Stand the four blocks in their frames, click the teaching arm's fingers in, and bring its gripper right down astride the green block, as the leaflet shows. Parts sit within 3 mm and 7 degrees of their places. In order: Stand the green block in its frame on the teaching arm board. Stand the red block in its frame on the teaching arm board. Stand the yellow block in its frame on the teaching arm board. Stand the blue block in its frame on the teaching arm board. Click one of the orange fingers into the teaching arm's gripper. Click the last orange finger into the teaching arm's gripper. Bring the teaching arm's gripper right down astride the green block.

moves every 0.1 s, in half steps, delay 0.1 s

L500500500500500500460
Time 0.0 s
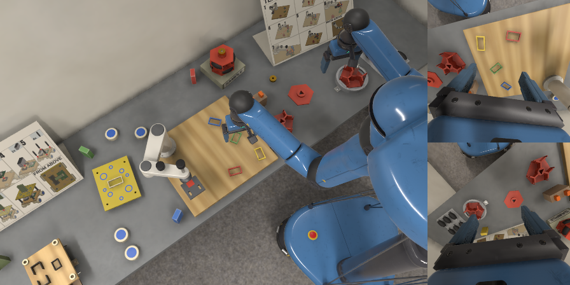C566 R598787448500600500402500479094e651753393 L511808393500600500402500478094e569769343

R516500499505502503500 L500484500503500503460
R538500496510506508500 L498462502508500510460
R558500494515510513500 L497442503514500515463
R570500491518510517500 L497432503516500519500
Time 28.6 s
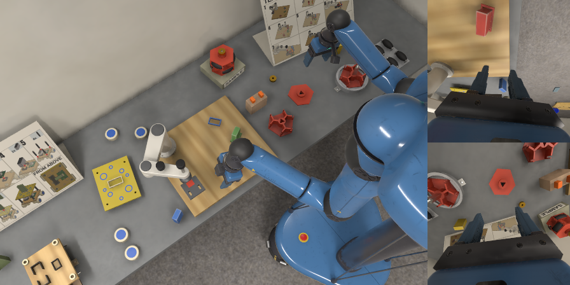C566 R584805468488599506407491465070e643766406 L493818356471595493531502405044e578771320

R562540569497512495500 L541496432508492472500
R561542567497512495500 L558504436506494472500
R561542567497510495500 L550512455504496479500
R559542567499510494500 L529518473503496485500
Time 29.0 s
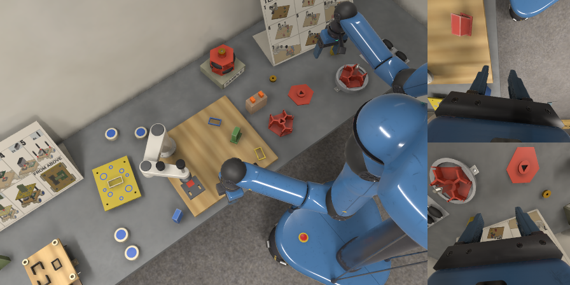C566 R599816485493600503403494475070e644764414 L501818340495600499536501407044e580771321

R558542569499512494500 L512514489
R556544570497512495500 L503506497499500496500
R555540566497510495500
R551536558499510494500 L500498500
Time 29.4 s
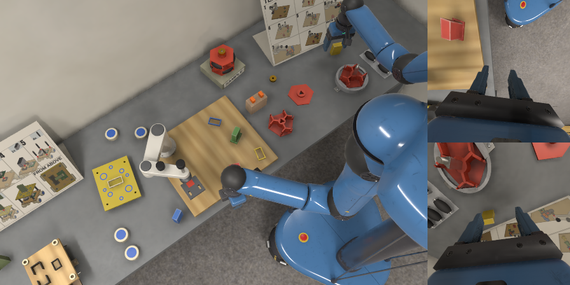C566 R612826500497600501401497483070e645759425 L503820338500600500537500407044e581771321

R540526545499508496500
R527516529500506498500
R514508515502502498500
hold
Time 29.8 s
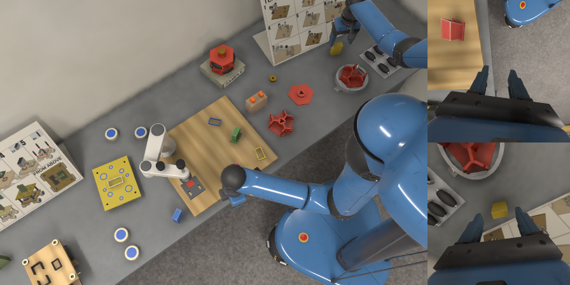C566 R620831509499600500401499488070e645753435 L503820338500600500537500407044e581771321

hold
R498498498
hold
hold
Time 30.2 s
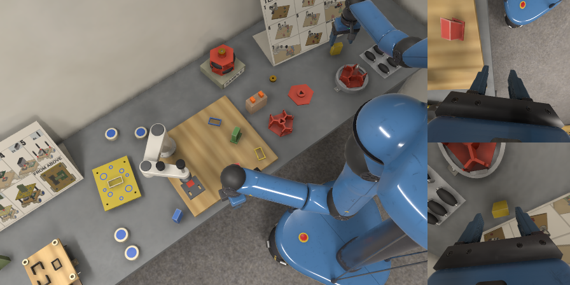C566 R620831509500600500401500488070e645753436 L503820338500600500537500407044e581771321

hold
R495510503500494500500
R489520506498488500500
R491528506
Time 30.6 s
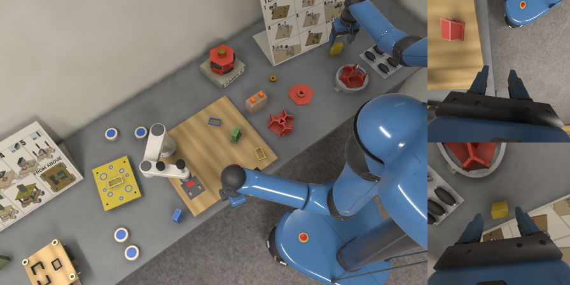C566 R620832509500600500401500486070e645752436 L503820338500600500537500407044e581771321

R498534502
R500534502
R500526502
R500514500
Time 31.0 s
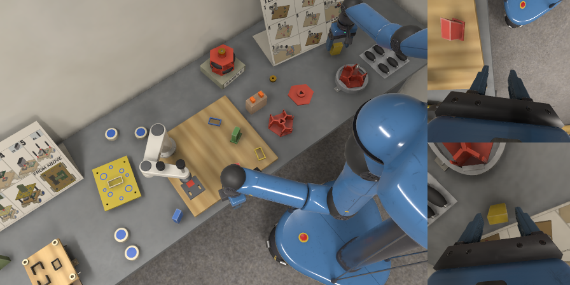C566 R619840511500600499401500483070e643747442 L503820338500600500537500407044e581771321

hold
R500498500
hold
R500500500500498500460
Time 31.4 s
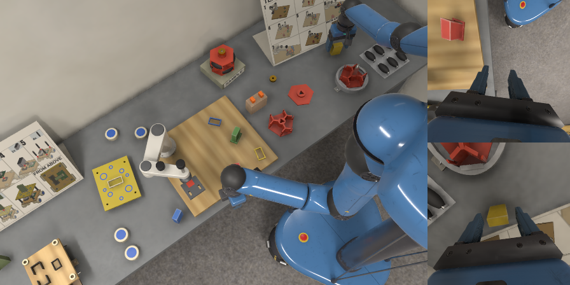C566 R619841510500600499401500483070e642745444 L503820338500600500537500407044e581771321

R500500500500498500460
R500498500500500500460
hold
R502500498500500500460
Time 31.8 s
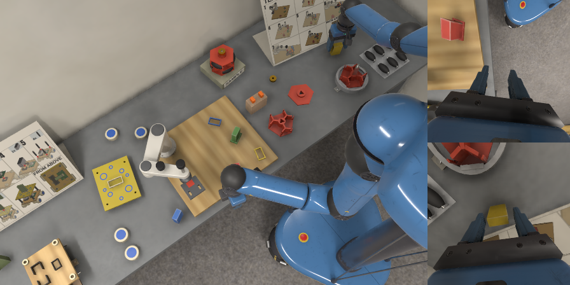C566 R619841511500600499402500482062e642745444 L503820338500600500537500407044e581771321

R502500498500500500460
R500500500500500500490
R500500500500500500490
R500500500500500500490
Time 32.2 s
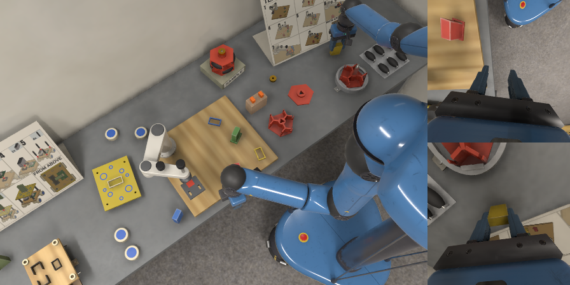C566 R619841510500600499402500482039e642746444 L503820338500600500537500407044e581771321

hold
hold
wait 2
R500488500
R497476497
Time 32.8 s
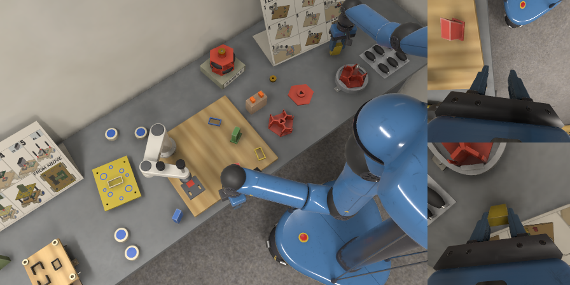C566 R619841510500600499402500482039e642746444 L503820338500600500537500407044e581771321

R483474477500490500500
R468472454500480500500
R453468434500472500500
R444462422500468500500
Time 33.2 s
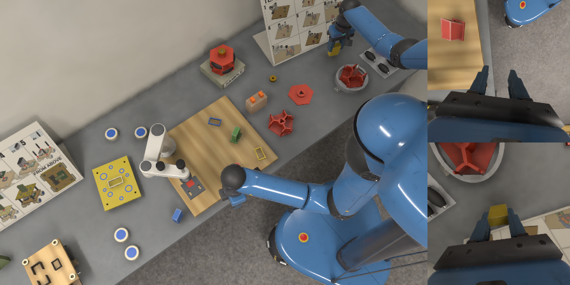C566 R614835504500600500404500472039e643753434 L503820338500600500537500407044e581771321

R442462418500466500500
R440466419500464500500
R437472417498464500500
R437476415498464500500
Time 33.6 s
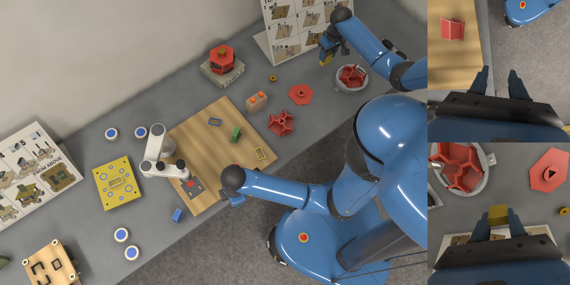C566 R603827488500600501413500451039e642762419 L503820338500600500537500407044e581771321

R439484415500464500500
R436490413500464500500
R436494413498466500500
R436498413498466500500
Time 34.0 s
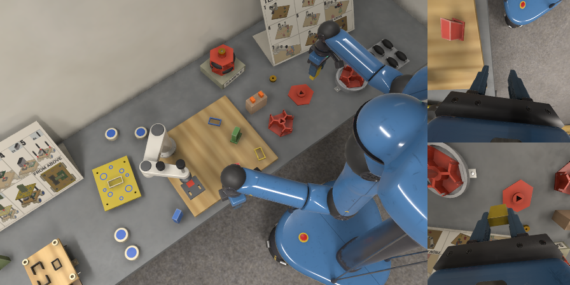C566 R587823467500600501432501427039e641765409 L503820338500600500537500407044e581771321

R436500413500464500500
R437500415500466500500
R437500415498466500500
R437500415498466500500
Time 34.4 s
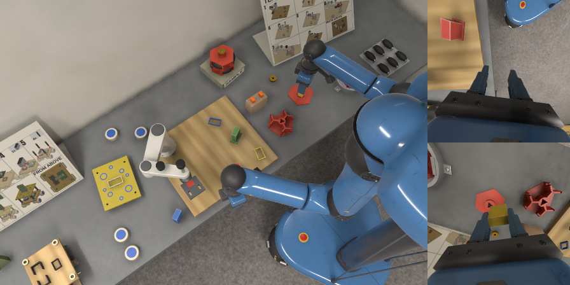C566 R573823448501600501453501412039e638766402 L503820338500600500537500407044e581771321

R436500413498466500500
R439500415500466500500
R439502415500466500500
R437506415498466502500
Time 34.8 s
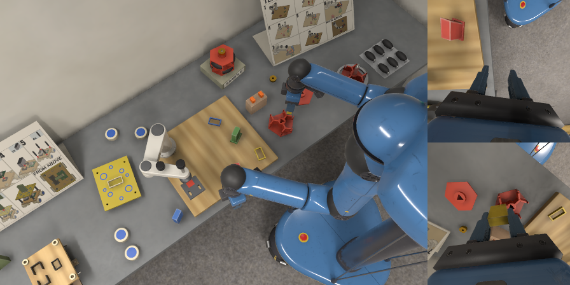C566 R559824429501600501478501402039e633765398 L503820338500600500537500407044e581771321

R439512415498464500500
R437514415500464500500
R439518417500466500500
R439522417498466500500
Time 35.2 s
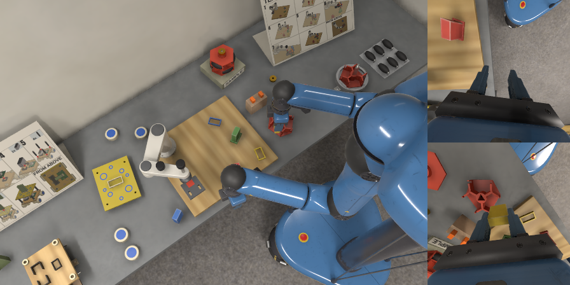C566 R545827410501600501505501400039e624762393 L503820338500600500537500407044e581771321

R442522420498468502500
R448520427498470502500
R460516445500476500500
R472510463500484500500
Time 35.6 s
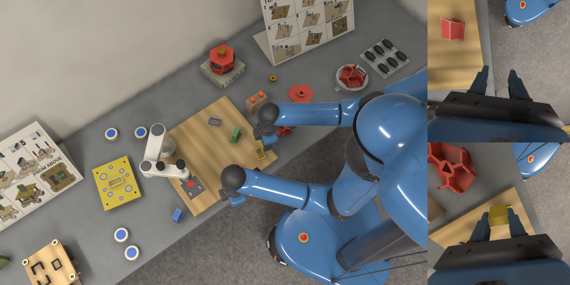C566 R533832393501600500529500404039e611755388 L503820338500600500537500407044e581771321

R486504481
hold
hold
hold
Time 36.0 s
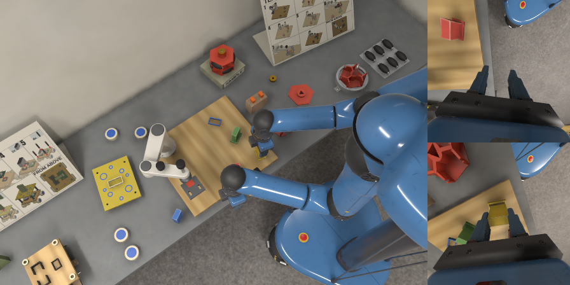C566 R530833390501600501533500406039e606751386 L503820338500600500537500407044e581771321

hold
hold
hold
R498504502
R499510506
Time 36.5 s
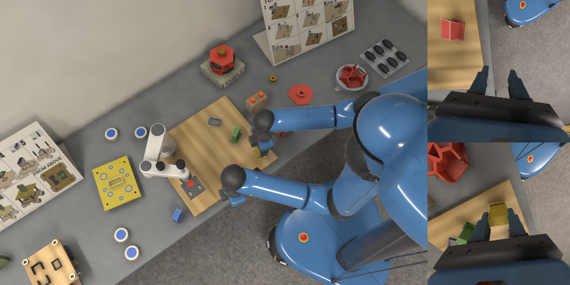C566 R530833390501600500533500406039e606751386 L503820338500600500537500407044e581771321

R499514504
R498514500
R500512500
R500512500
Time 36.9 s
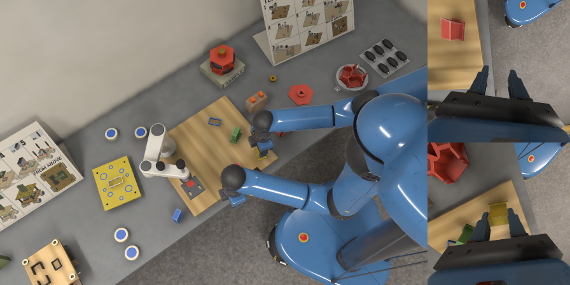C566 R530836391501600500533500406039e604750387 L503820338500600500537500407044e581771321

R500508500
hold
hold
hold
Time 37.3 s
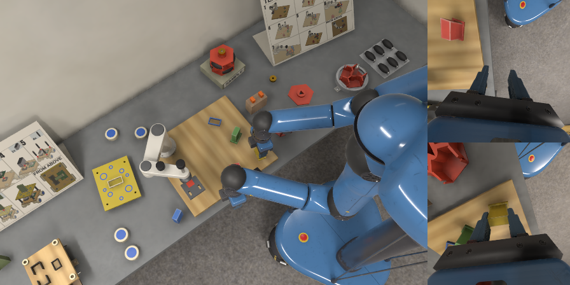C566 R529837391501600500533500406039e603749387 L503820338500600500537500407044e581771321

R502506500500500500525
hold
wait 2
R500502500
hold
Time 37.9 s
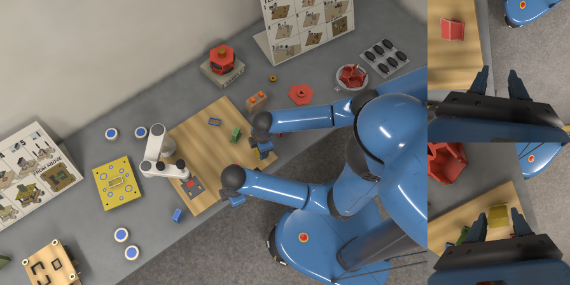C566 R530838391501600500533500406060e603749387 L503820338500600500537500407044e581771321

hold
hold
R500474500 L498492498502510500506
R504450501 L495486495502522500500
